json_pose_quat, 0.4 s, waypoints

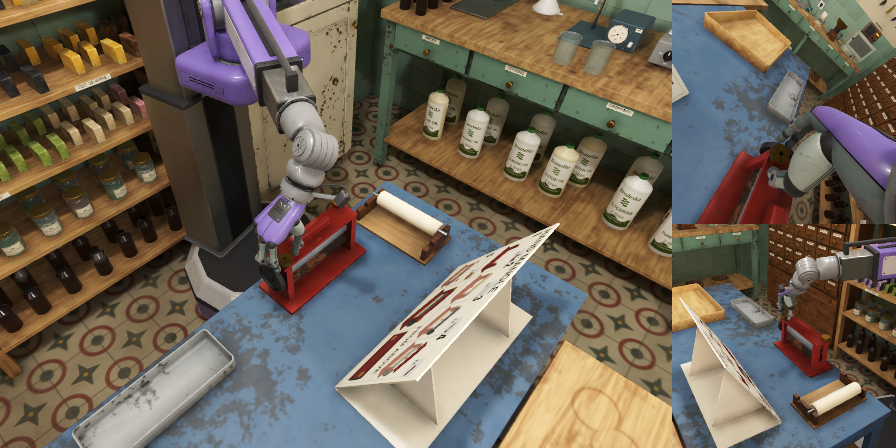R 493 -436 146, 2 5 -100, -26 -96 -5, 37, tips 15 21 122, 24 74 123, 6 73 123, -9 31 78, -18 32 70. Base. Camera 877 -885 852, -35 60 -72, 85 52 2
{"arm": {"position": [0.493, -0.436, 0.146], "rotation": [0.025, -0.991, 0.132, -0.008], "gripper": 0.037, "thumb": [0.015, 0.021, 0.122], "index": [0.024, 0.074, 0.123], "middle": [0.006, 0.073, 0.123], "ring": [-0.009, 0.031, 0.078], "little": [-0.018, 0.032, 0.070]}, "base": [0.000, 0.000, 0.000]}

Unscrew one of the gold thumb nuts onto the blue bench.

{"arm": {"position": [0.493, -0.437, 0.147], "rotation": [0.016, -0.828, 0.561, -0.007], "middle": [0.006, 0.074, 0.123]}}
